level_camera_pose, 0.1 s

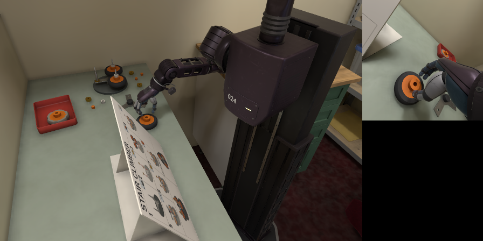R -125 684 848, 0 100 -1, -96 0 -28, 37, tips 13 15 105, 20 64 105, 5 64 105, -8 34 55, -18 33 50. Base. Camera 746, 2 65 76, 100 -2 0
R469671462500600499404500472037t500500500i500500500m500500500r500500500l500500500 B500500500

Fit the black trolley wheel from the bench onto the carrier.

R469672462500600499404500472037
